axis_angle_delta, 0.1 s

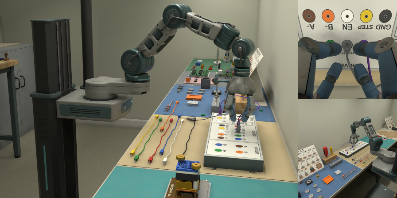R 658 -116 108, 0 0 -100, 70 71 0, 38, tips 0 -26 157, 27 0 158, 0 30 158, -27 0 158. Base. Camera 618 -1551 525, -21 95 -24, 98 22 1

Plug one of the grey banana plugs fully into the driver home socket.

position: -1.2 1.2 3.1; rotation: 0.34 0.70 -0.62 2.0; gripper: 3.9; thumb: 0.0 0.0 0.0; index: 0.0 0.0 0.0; middle: 0.0 0.1 0.0; ring: 0.1 0.0 0.0
base: 0.0 0.0 0.0
